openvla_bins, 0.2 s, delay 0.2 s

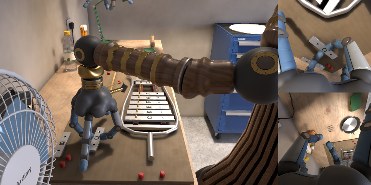R -173 -496 1433, 0 90 44, 53 37 -76, 23, tips 0 -21 179, 146 0 158, 0 21 179, -144 0 159. L -132 144 777, -1 90 44, 99 6 -9, 18, tips 0 19 163, 140 0 162, 0 -19 164, -137 0 165. Base. Camera 499, 0 -90 -44

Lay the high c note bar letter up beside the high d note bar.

128 128 128 128 128 128 29 128 128 128 128 128 128 128 128 128 128 128 128 141 104 144 128 153 141 4 128 128 128 127 128 129 128 129 127 128 128 128 128 128 128
